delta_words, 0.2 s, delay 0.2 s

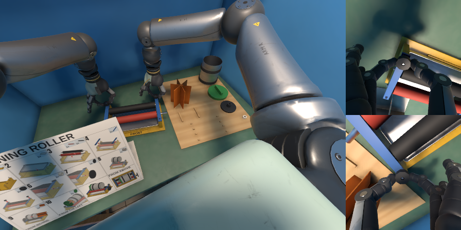R -93 494 494, -4 100 -1, -94 -4 34, 20, tips 0 -22 145, 23 78 145, 0 16 146, -23 79 145. L -347 494 439, -5 100 -3, 87 6 48, 21, tips 0 20 144, 23 -78 145, 0 -18 146, -23 -83 143. Base. Head -27 54. Camera 1414, 0 81 59, 100 0 0

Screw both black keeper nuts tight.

R right 2 near 1 cw 35 close 15t500512495i500501500m500481492r500499500 L right 1 up 1 cw 35 close 15t500489496i500500500m500519493r500505502 B500500500
